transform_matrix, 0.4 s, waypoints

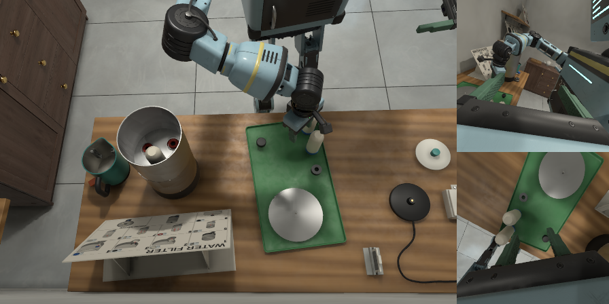R 480 -108 222, 9 3 -100, 58 -81 3, 56. L 324 181 471, -7 -99 -9, -99 6 12, 110. Base. Camera 869 -331 1148, -37 1 -93, 18 98 -6
right matrix: 0.810 0.581 0.086 0.480 0.581 -0.814 0.029 -0.108 0.087 0.027 -0.996 0.222; gripper: 0.056
left matrix: 0.117 -0.991 -0.071 0.324 -0.099 0.059 -0.993 0.181 0.988 0.123 -0.091 0.471; gripper: 0.110
base: 0.000 0.000 0.000

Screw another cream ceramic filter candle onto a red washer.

right matrix: 0.334 0.943 0.003 0.470 0.942 -0.334 0.007 -0.045 0.007 0.000 -1.000 0.173
left matrix: 0.118 -0.990 -0.071 0.324 -0.098 0.059 -0.993 0.181 0.988 0.124 -0.090 0.470
